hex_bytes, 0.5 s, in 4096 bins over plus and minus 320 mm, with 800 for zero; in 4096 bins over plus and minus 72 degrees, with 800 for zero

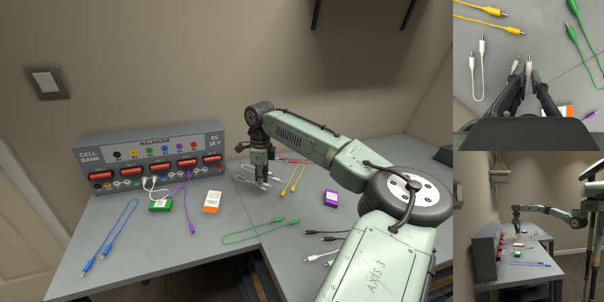R 123 445 517, 10 99 -3, -34 0 -94, 10. Base. Camera 519, 0 53 85, 100 0 0

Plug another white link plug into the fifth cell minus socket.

6D481A7998CF84121CFF8800800800
